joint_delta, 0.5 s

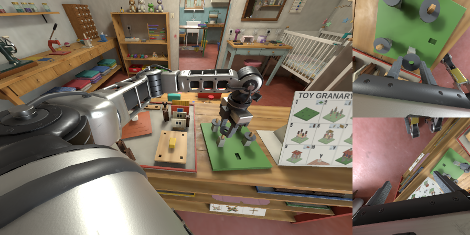R joints 152 47 -119 108 -47 98 -127, 343 -212 385, 0 0 -100, 0 100 0, 110. L joints 76 32 -76 95 -101 98 24, 463 125 125, 0 0 -100, -60 -80 -1, 44. Torso joints 382. Base. Head 43 43. Camera 100 57 480, 53 50 -68, 69 -73 0

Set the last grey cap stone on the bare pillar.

L482502493496489482499490 B500500500
